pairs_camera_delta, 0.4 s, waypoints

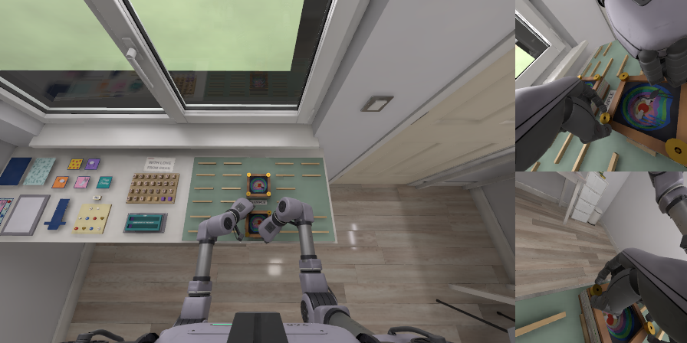R 53 292 796, -3 39 92, -70 65 -30, 10, tips 15 28 124, 22 64 126, 5 44 74, -11 40 66, -27 38 59. L -49 195 835, 3 33 94, -65 72 -24, 11, tips 15 -29 124, 22 -66 125, 5 -43 74, -11 -40 66, -27 -38 59. Base. Head 0 69. Camera 924, 0 -36 -93

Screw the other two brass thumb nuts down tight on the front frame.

R: position x=+4 y=-1 z=+1 rotation rx=-0.1 ry=+10.7 rz=+27.3 grip=-10 thumb thumb_x=+2 thumb_y=+20 thumb_z=-6 index index_x=-1 index_y=-21 index_z=-8 middle middle_x=+0 middle_y=+0 middle_z=-3 ring ring_x=+0 ring_y=+1 ring_z=-3 little little_x=+0 little_y=+0 little_z=-2 | L: position x=+0 y=+0 z=+0 rotation rx=+0.1 ry=+11.1 rz=+28.7 grip=-11 thumb thumb_x=+2 thumb_y=-22 thumb_z=-7 index index_x=-1 index_y=+20 index_z=-7 middle middle_x=+0 middle_y=+0 middle_z=-3 ring ring_x=+0 ring_y=+0 ring_z=-3 little little_x=+0 little_y=+0 little_z=-3 | base forward=+0 left=+0 turn_left=+0.0 | head pan=-0.1 tilt=+0.0
